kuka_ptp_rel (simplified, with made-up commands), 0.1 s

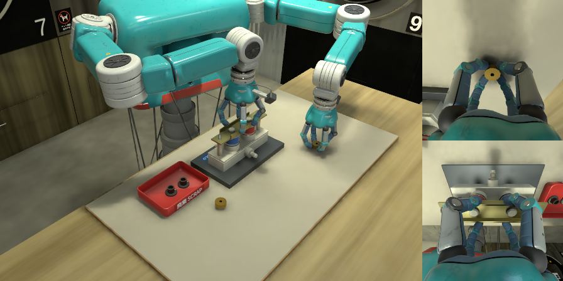R joints 92 29 -67 99 -87 95 28, 403 -17 906, 0 1 -100, -50 -87 0, 56, tips 0 -33 123, 33 0 123, 0 36 123, -36 0 123. L joints 80 51 -76 97 -93 82 128, 487 193 807, 0 0 -100, 41 91 0, 25, tips 0 18 124, 19 0 124, 0 -20 124, -19 0 124. Torso joints 345. Base. Camera 1110 -539 1477, -69 42 -58, 52 85 -1

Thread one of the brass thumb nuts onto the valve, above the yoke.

R: GRIP(40.7)
L: GRIP(15.4)
L: SET_thumb({thumb_x 0.0, thumb_y -6.9, thumb_z -2.0})
L: SET_index({index_x -2.5, index_y 0.0, index_z -2.7})
L: SET_middle({middle_x 0.0, middle_y 6.4, middle_z -2.7})
L: SET_ring({ring_x 6.6, ring_y 0.0, ring_z -2.7})
